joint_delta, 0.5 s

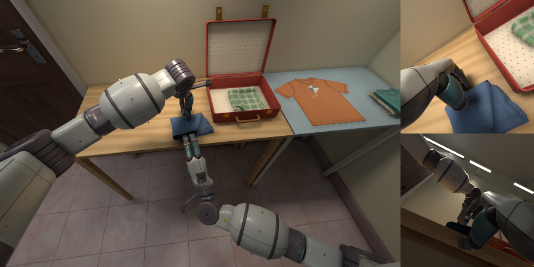R joints 31 31 -60 109 -108 -61 119, 565 3 24, 97 18 -17, 18 -1 98, 71, tips 21 12 154, 30 104 155, 6 104 154. L joints 84 25 -67 96 40 -91 67, 741 -3 27, -26 -3 -96, -96 -11 27, 26, tips 21 -34 153, 29 -81 154, 6 -81 154. Torso joints 435. Base. Head -6 54. Camera 209 -7 599, 59 -6 -81, -10 -99 0

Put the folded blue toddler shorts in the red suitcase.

R500500500500500500500501t500500500i500500500m500500500 L487512495538476498521501t500500500i500500500m500501500 B500500500
